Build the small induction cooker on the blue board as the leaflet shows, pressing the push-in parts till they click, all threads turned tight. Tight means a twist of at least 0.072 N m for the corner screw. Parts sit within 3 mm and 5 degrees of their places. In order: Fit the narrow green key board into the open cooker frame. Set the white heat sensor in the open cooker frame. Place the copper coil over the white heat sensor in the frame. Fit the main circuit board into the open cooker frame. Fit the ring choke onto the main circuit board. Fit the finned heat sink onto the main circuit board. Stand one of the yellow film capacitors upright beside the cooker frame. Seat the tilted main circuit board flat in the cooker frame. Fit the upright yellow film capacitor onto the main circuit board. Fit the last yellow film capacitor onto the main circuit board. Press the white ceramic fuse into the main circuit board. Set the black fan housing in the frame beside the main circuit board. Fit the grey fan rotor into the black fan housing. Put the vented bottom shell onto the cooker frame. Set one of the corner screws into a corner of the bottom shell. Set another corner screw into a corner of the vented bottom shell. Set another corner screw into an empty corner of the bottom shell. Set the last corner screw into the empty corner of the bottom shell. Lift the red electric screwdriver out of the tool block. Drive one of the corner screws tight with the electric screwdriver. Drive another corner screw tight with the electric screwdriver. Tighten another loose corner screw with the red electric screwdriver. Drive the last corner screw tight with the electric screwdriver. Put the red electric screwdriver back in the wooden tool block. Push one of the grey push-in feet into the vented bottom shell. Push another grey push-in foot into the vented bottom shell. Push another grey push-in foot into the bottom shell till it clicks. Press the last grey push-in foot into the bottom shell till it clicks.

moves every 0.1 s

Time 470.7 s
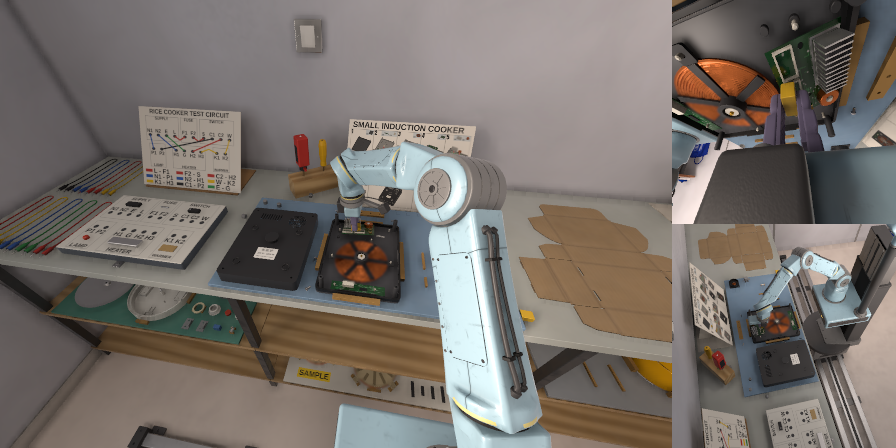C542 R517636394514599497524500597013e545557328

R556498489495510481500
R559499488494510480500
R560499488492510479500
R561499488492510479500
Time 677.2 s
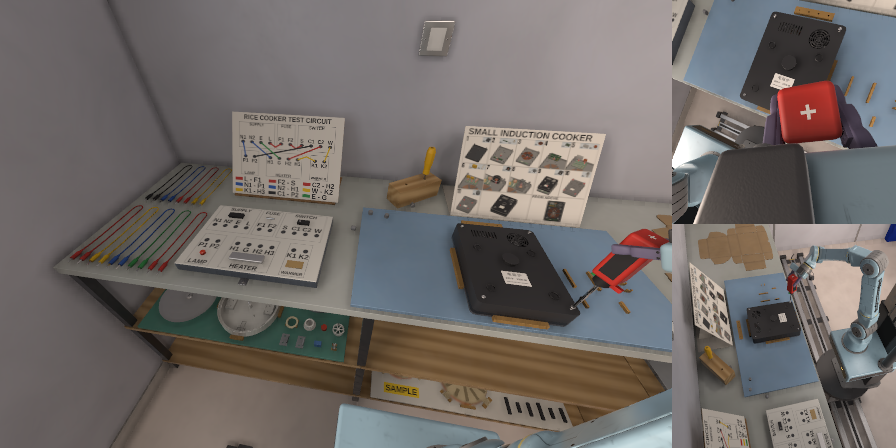C542 R626588330472560575594500535042e574524259

hold
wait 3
R500501499
R500503499
R500505500
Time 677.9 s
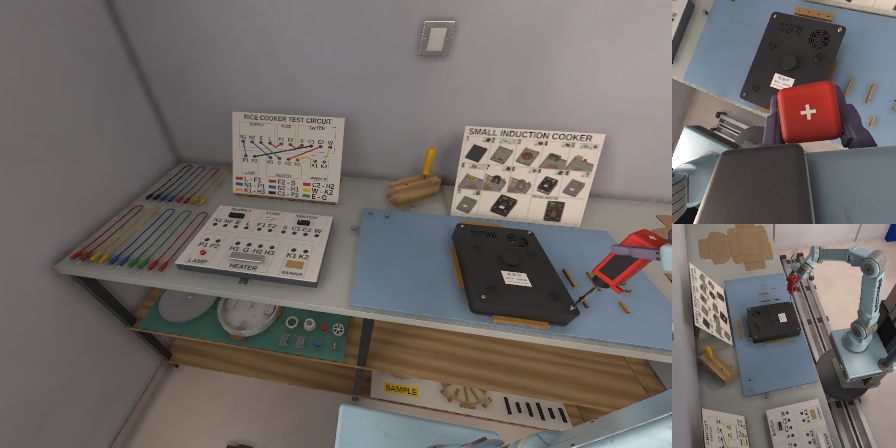C542 R626588329472560575594500535042e574524259

hold
hold
R500505500
hold
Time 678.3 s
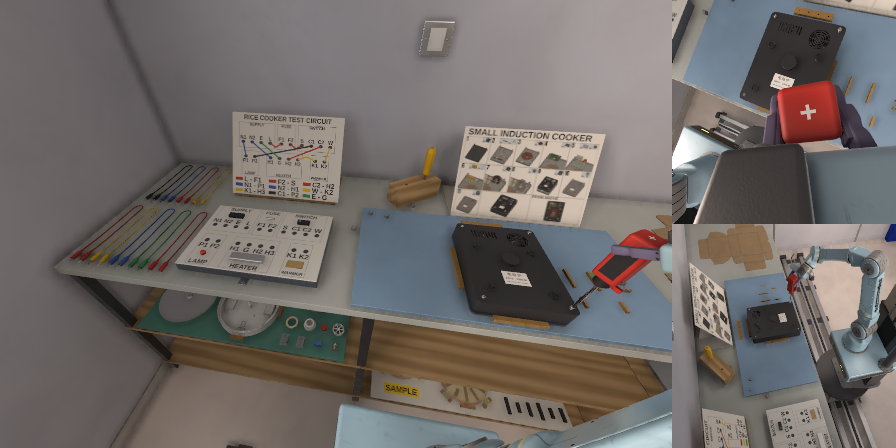C542 R626588329472560575594500535042e574524259

hold
hold
hold
hold
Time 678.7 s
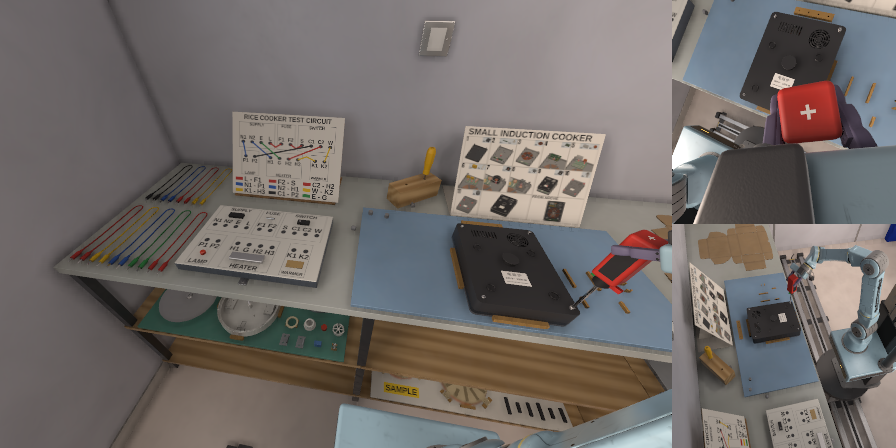C542 R626588329472560575594500535042e574524259

hold
hold
hold
hold
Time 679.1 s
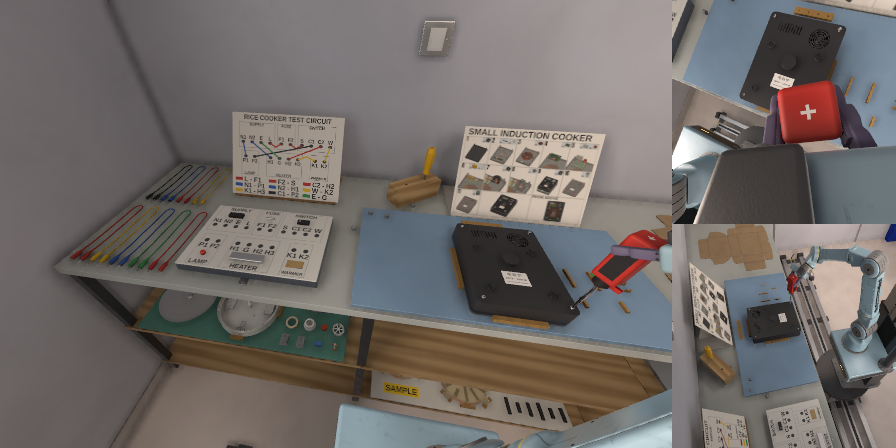C542 R626589329472560575594500535042e574524259

R500505500
hold
hold
hold
